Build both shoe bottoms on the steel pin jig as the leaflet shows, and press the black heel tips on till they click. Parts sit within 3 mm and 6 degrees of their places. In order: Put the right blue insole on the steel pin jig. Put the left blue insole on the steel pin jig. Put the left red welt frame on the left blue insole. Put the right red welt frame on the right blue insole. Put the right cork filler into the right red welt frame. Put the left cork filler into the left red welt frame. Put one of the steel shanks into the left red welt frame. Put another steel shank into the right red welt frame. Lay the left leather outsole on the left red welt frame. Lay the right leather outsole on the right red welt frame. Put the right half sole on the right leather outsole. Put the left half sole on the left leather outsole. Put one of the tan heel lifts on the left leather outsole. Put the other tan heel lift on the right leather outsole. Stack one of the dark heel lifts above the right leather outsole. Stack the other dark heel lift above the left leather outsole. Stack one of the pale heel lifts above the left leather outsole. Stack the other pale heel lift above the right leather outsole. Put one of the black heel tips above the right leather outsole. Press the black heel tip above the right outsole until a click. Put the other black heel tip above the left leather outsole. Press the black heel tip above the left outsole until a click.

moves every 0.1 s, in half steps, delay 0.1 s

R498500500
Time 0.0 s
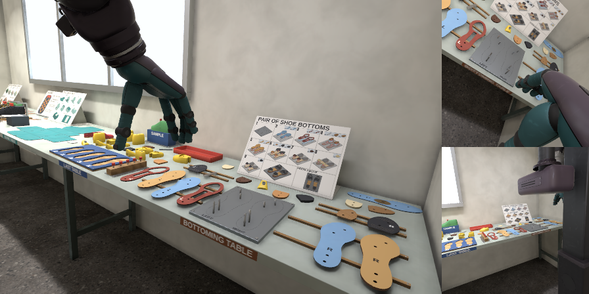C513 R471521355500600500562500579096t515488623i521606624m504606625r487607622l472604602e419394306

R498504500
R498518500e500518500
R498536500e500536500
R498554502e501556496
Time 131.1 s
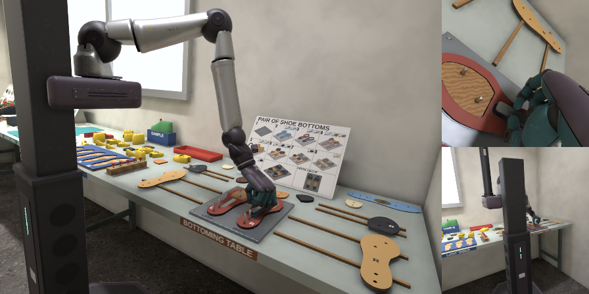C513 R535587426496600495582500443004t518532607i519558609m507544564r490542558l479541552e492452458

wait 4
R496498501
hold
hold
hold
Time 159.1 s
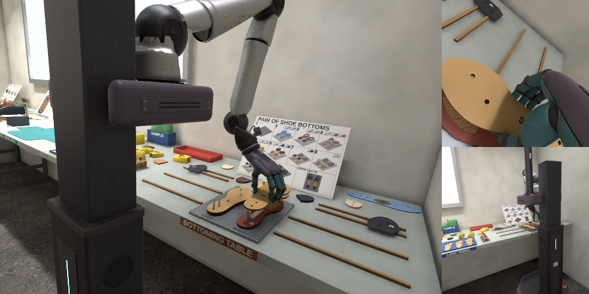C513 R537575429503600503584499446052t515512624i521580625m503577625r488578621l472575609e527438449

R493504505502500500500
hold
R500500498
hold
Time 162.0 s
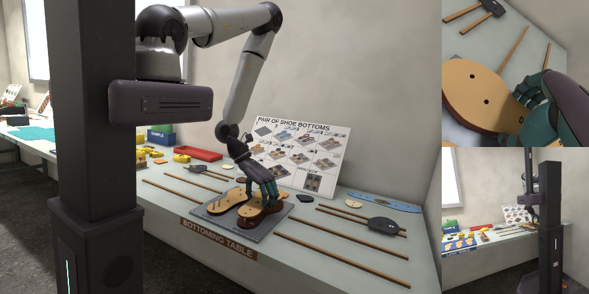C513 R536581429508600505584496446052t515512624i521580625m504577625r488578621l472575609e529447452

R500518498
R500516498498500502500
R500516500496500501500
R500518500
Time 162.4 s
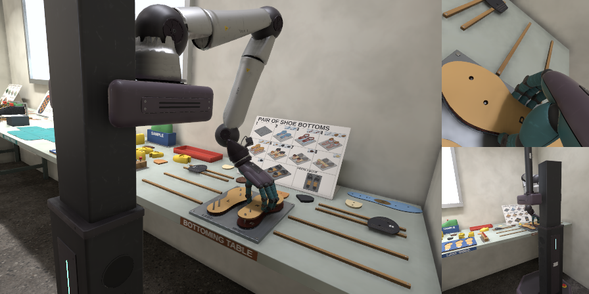C513 R536584429507600504584497446052t515512624i521580625m504577625r488578621l472575609e529450453

R498520500
R498516498
hold
hold
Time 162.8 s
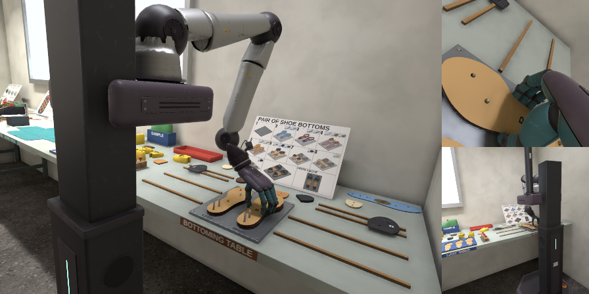C513 R536587429506600503584496446052t516512624i521580625m504577625r488578621l472575609e529453453

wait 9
Rt501508500i500496500m500498500r500499500
Rt500501500i500499500m500499500r500499500
Rt500498500i500502500m500502500r500502500l500502500
Rt500496500i500504500m500504500r500504500l500505500
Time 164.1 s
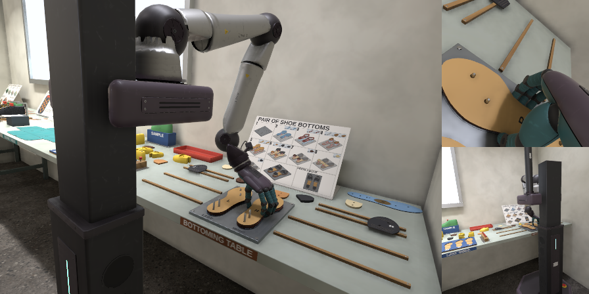C513 R536587429506600503584496446055t516510625i521581625m504578625r488578621l472575609e529453453

Rt500494500i500507500m500509500r500509500l500512500
Rt499496500i500505500l501510500
Rt499499500i500502500m500505500
hold
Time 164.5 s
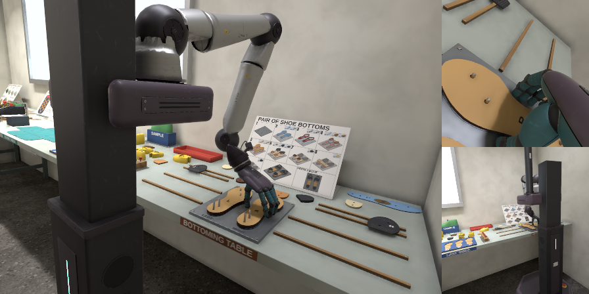C513 R536587429506600503584496446066t515506625i521587626m504586625r488587621l473587609e529453453

R500488500l500502500
R500462500
R500440500l500502500
R498428498
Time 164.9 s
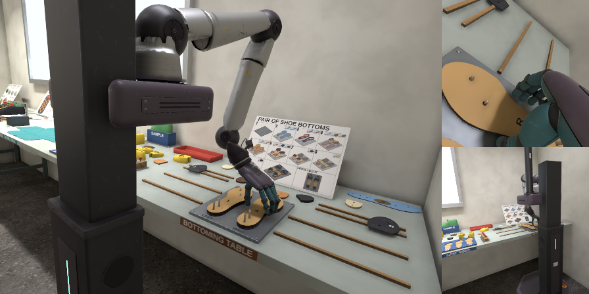C513 R536582429506600503584496446065t515507625i521587626m504587625r488587621l472589609e528448453

R498440498
R498462498
hold
hold
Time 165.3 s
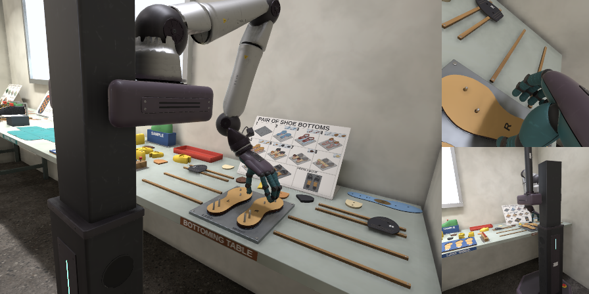C513 R536574429506600503584496446065t515507625i521587626m504587625r488587621l473589609e526439451

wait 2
Rt500499500i499502500m500496499r500499500
Rt500493500i498508500m500482491r500486497l501494501
Rt500487500i496514500m501462471r501462480l504469498
Rt500484498i495515498m502463457r502458461l506454479
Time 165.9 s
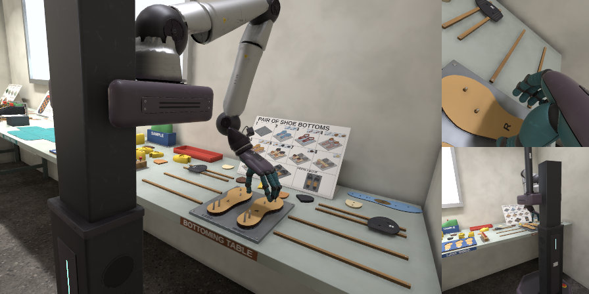C513 R536574429506600503584496446066t515503625i519592626m504574620r488578619l473585610e526439451

Rt500488498i496510498m502478464r502471451l505460457
Rr501489466l503481457
Rm500498493r501498484l500498473
Rm500500495r500500495l500501489
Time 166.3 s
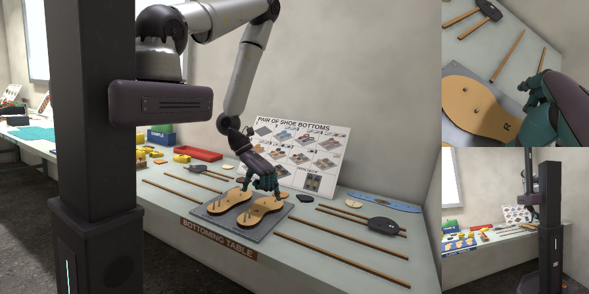C513 R536574429506600503584496446071t515488623i515604624m506544579r490540569l479538567e526439451

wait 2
Rl500500499
hold
R502498498t500506501i500496501
R527494496500500502500t500507501i500495501
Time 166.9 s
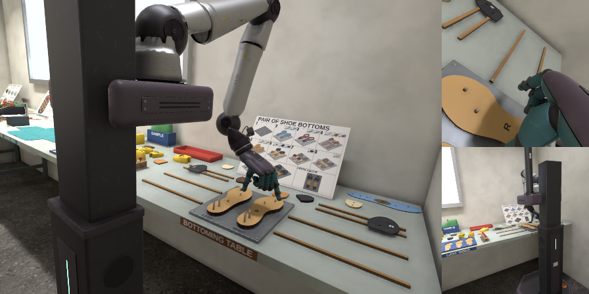C513 R536574429506600503584496446071t515488623i515604624m506544575r490540566l478539560e526439451

R563490491500502502500i500498501
R599490488500504502500t500508502i500497501m500500499r500500499l501500499
R620494484500504502500t500502501i500503499r500500501l501500500
R628496484500504502500t500506501i500498500m500500499r500500499l500500499
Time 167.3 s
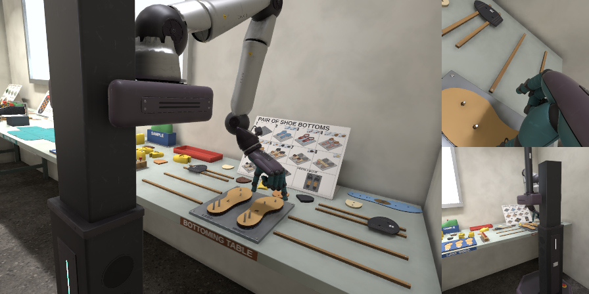C513 R547573428505600502584497445058t515497625i515596626m506544574r490540565l479539560e528435446

R630498482500504502500t500510501i500493501m500500497r500500497l500500497
R632498485500504502500t500516501i500488502r500500497l501500497e522504472
R632498485500504502500m500500497r500500497
R632498483500504502500t500488498i500513497m500500502r500500502l500500502
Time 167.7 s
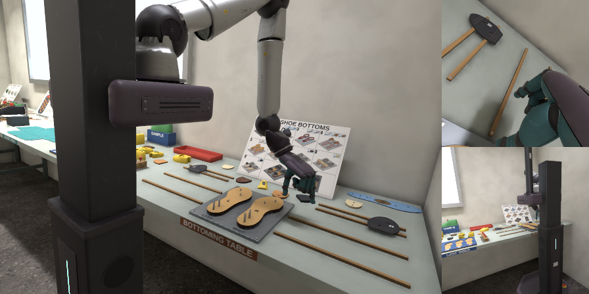C513 R570573425504600502582498443040t515509626i515584629m506544571r490540563l479539557e531436441

R630498484500502502500i500516496r500500502l500500502
R632498485500502502500i500515496
R632498485500504502500i500507498m500500502r500500502l500500501
R632498483500504502500m500500501
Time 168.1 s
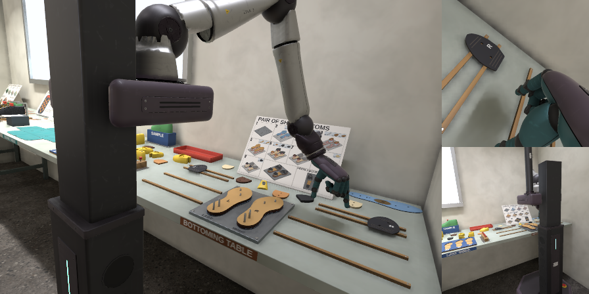C513 R593573423502600501581499442059t515496624i515595627m506544573r490540565l479539559e536440436

R630498484500504502500
R630498484498504502500
R628502486498504502500
R603522487500502502500
